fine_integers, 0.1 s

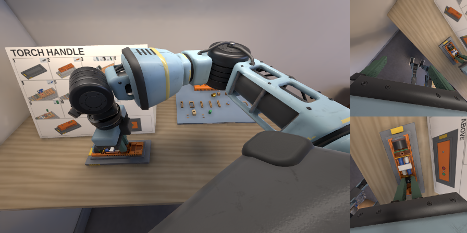R 477 -27 54, 1 0 -100, 84 -54 0, 13. L 469 289 265, 0 0 -100, 0 -100 0, 110. Base. Head -34 48. Camera 218 -44 416, 55 -38 -74, -56 -83 0
47734,-2701,5428,27526,15129,89,1298,46892,28857,26501,31411,6,-8,11000,0,0,0,-5994,8401

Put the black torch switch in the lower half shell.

47734,-2701,4928,27527,15128,84,725,46893,28853,26503,31411,6,-8,11000,10,3,0,-5987,8401
